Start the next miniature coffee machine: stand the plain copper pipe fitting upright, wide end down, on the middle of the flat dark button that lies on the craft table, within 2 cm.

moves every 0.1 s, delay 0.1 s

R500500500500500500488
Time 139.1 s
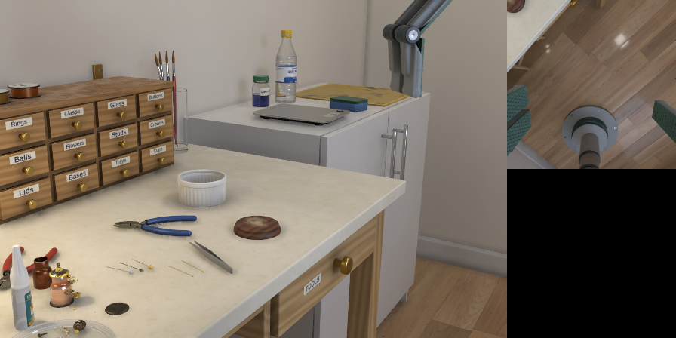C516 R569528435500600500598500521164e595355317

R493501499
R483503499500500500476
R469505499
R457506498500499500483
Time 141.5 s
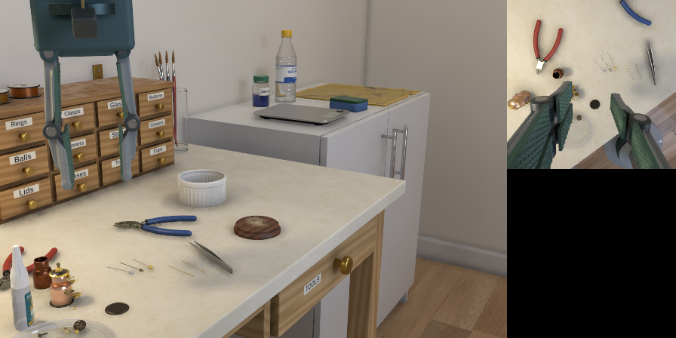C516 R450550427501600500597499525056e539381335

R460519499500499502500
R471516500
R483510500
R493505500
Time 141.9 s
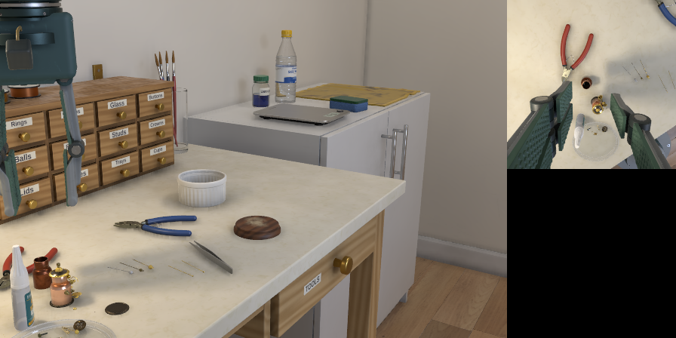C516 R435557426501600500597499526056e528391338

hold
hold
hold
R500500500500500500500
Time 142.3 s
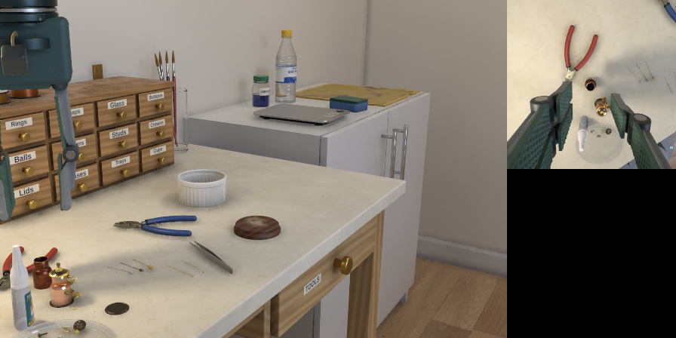C516 R434558426500600500597500526056e527392339

R501500500
R501499501
hold
hold
R500502500
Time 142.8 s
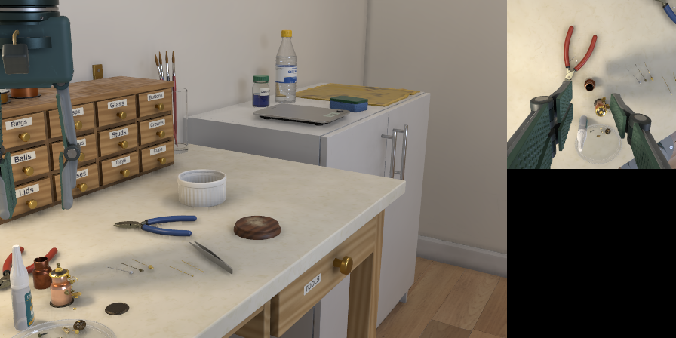C516 R434558426500600500597500526056e527392339

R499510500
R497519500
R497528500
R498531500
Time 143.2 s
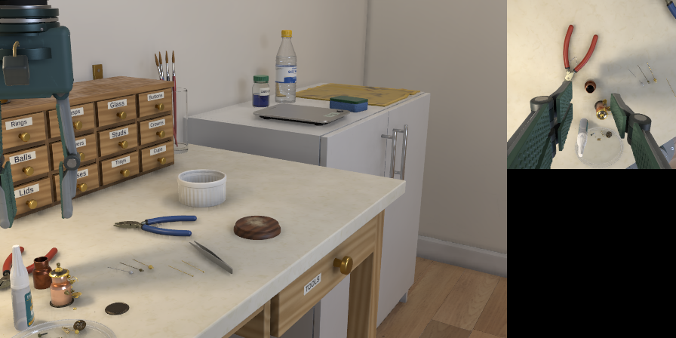C516 R434562426500600500597500526056e526394340

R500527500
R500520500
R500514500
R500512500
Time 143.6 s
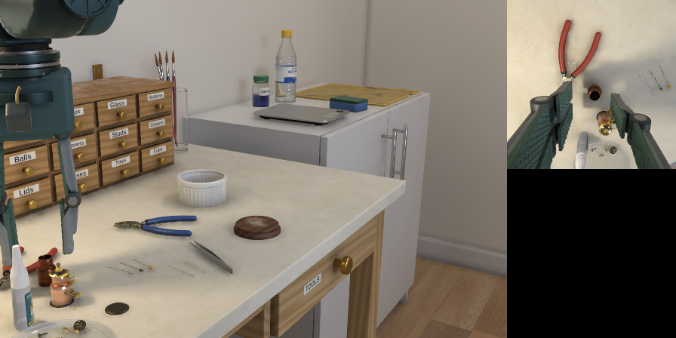C516 R433574426500600500597500526056e522401344

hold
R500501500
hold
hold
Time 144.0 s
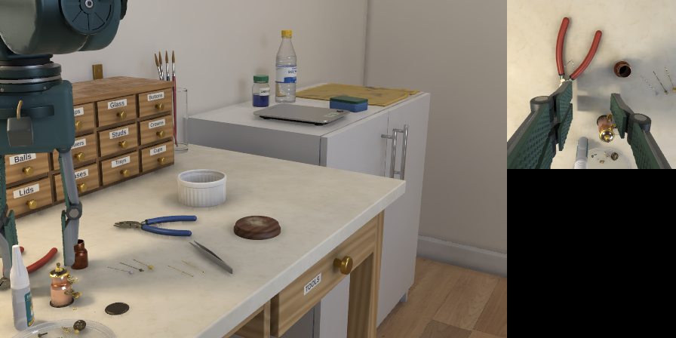C516 R433577426500600500597500526056e521402345

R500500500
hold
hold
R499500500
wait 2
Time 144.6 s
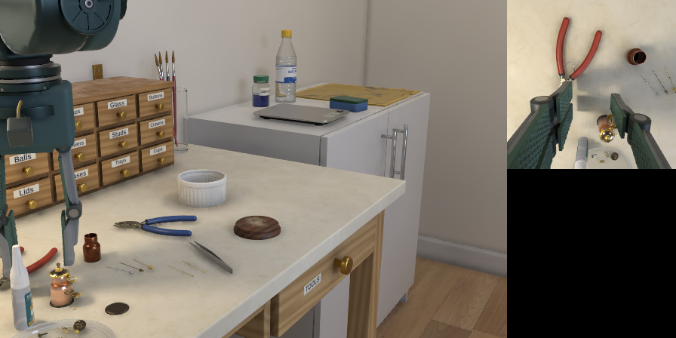C516 R433577426500600500597500526056e521402345

hold
R502491503
R506481509
R513479521500501500500
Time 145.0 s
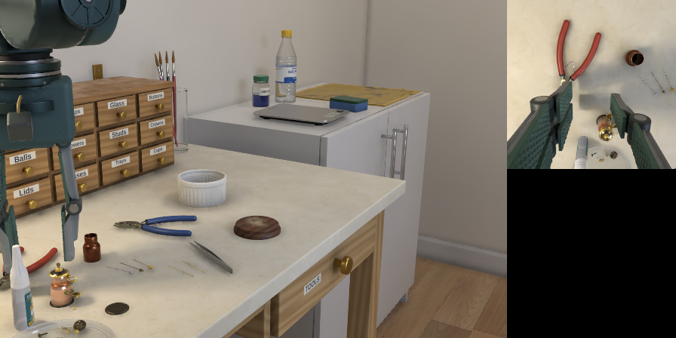C516 R434574427500600500597500526056e521402344

R519484532500502500500
R521493537500503500500
R520503534501503500500
R513514523501502500500
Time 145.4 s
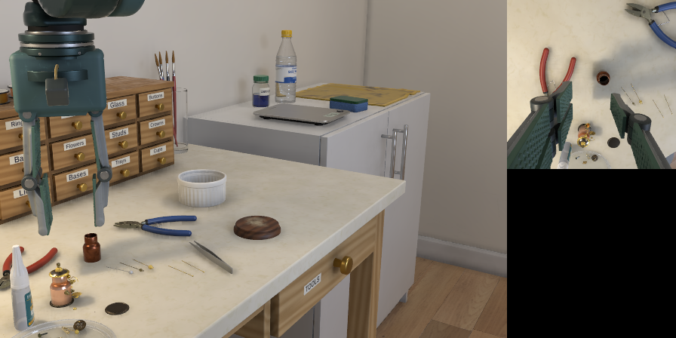C516 R441569440500600499597500523056e527400348

R506518510
R501517503501501500500
R501513501
R501507500
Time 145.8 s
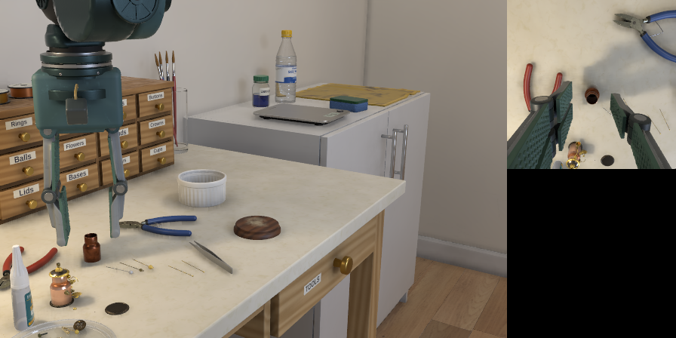C516 R444576445500600500598500521056e527405353

R500502500
hold
hold
R500500501500500500483
R500500502500500500460
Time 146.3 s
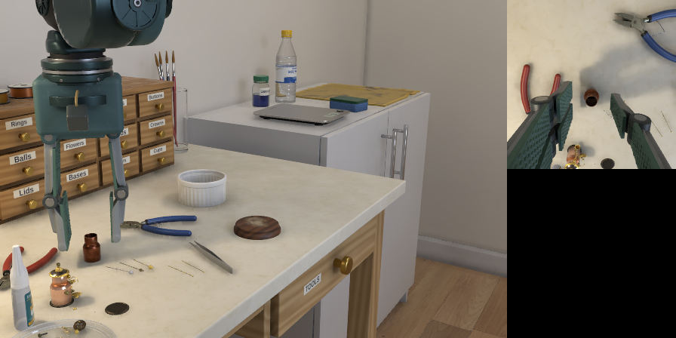C516 R444577445500600500598500521056e526406354

R500500501500500500460
R500500500500500500460
hold
R500500500500500500462
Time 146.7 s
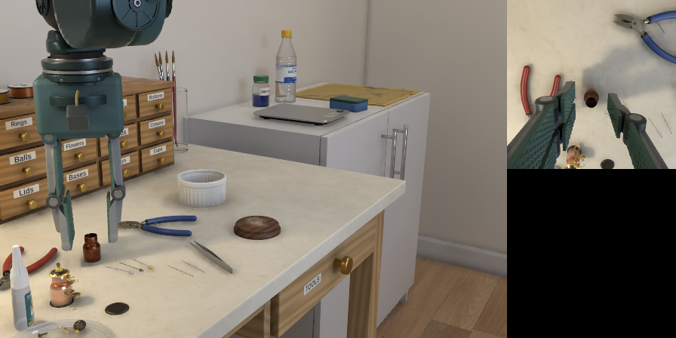C516 R444577446500600500598500521038e526406354

hold
hold
hold
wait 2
R500490500
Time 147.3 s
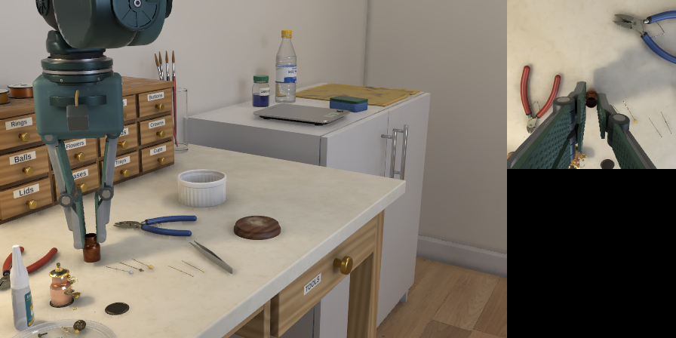C516 R444577446500600500598500521016e526406354

R500478499
R502465495500501500500
R505459489500503500500
R511464475500504500500
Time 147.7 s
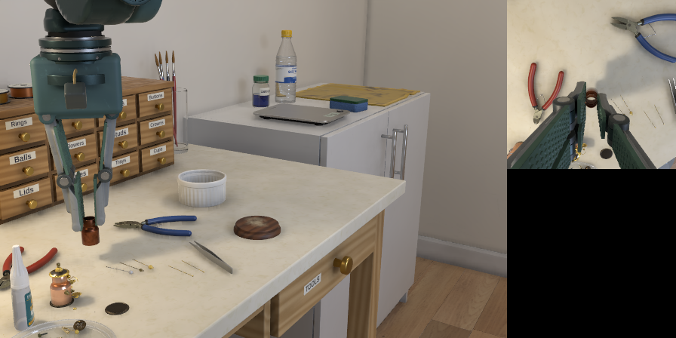C516 R444568445500600500598500520016e529401351

R517478463500504500500
R520490456500504500500
R521497454499504499500
R521503453499504499500
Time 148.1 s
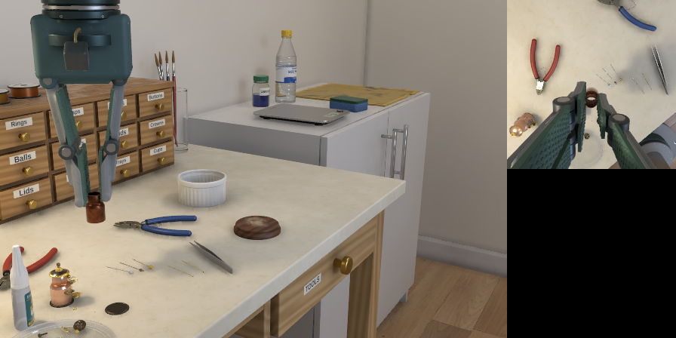C516 R451557431499600501599501514016e536386340

R520506456498504499500
R515509467498503499500
R509512480498502498500
R504509490
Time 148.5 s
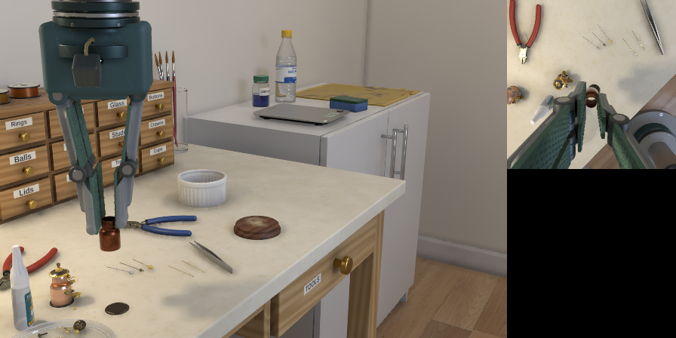C516 R460559413499600502600501508016e540379331

R501503497498501499500
hold
hold
R499511501
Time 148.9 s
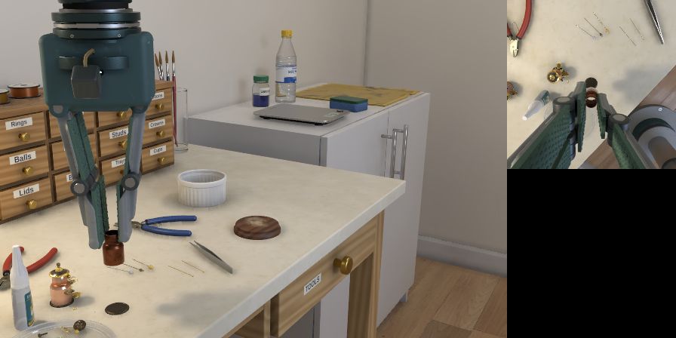C516 R461561410500600500600500507016e539379332

R499521501
R499526502
R500525501
R499520501
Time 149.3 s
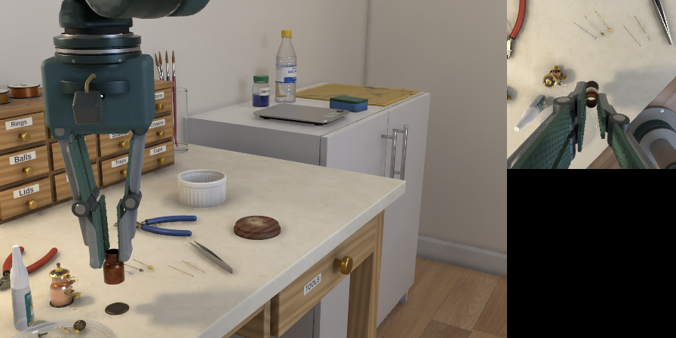C516 R461569411500600500600500507016e536384335

R500514499
R500509499
R500506501
R500503500
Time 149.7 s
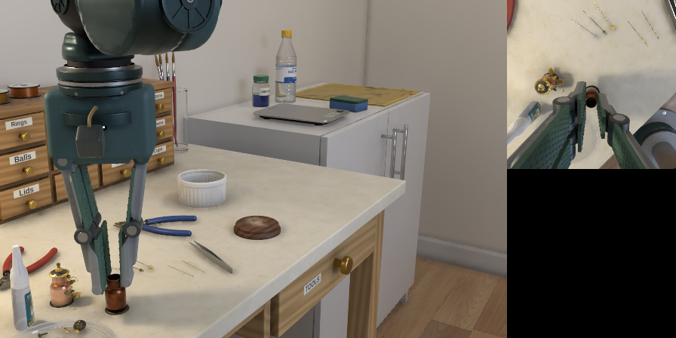C516 R460576411500600500600500507016e533388338

R500501500
hold
hold
R500500500500500500520
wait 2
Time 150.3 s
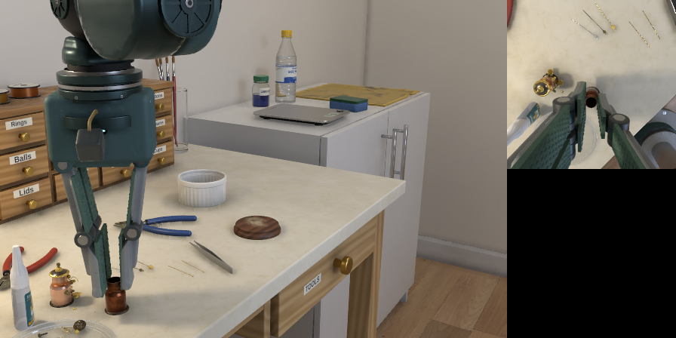C516 R460577411500600500600500507016e532388339

hold
hold
hold
R500496500
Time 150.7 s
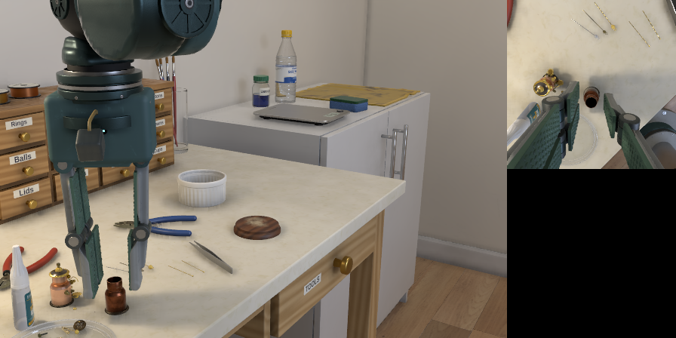C516 R460577411500600500600500507036e532388339

R500489500
R500479500
R500469500
R500463500
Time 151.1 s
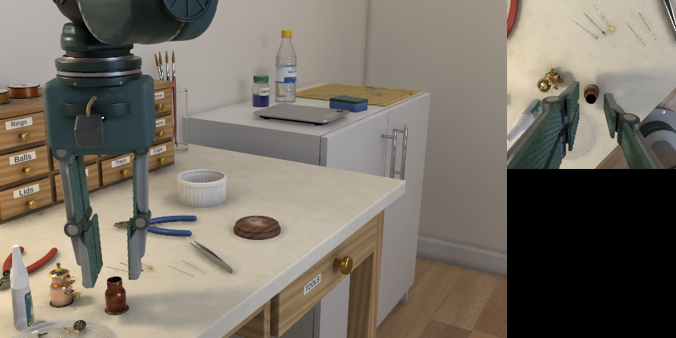C516 R460572411500600500600500507036e535385337

R500461500
R500467500
R500475500
R500486500
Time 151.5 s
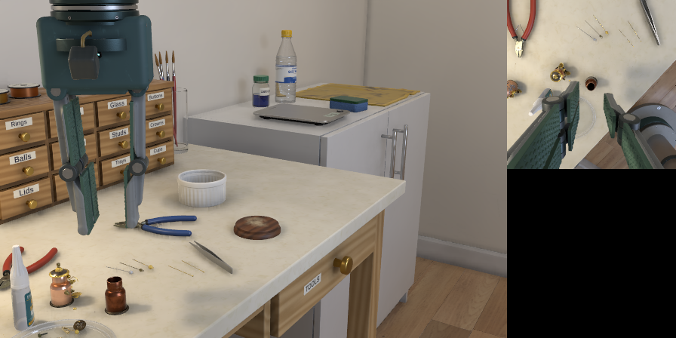C516 R461555411501600500600499507036e541377330

R500494500
hold
hold
hold
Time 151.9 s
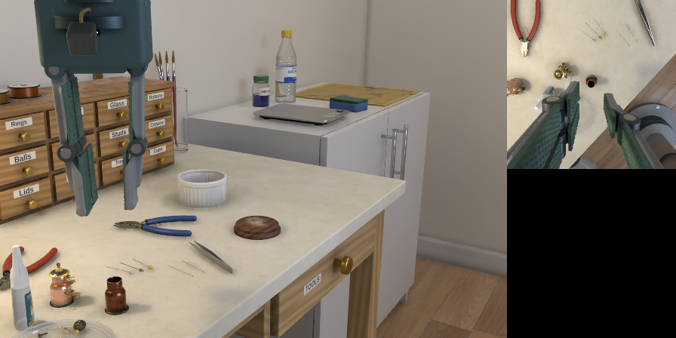C516 R460552411500600500600500507036e543375328

hold
hold
hold
hold
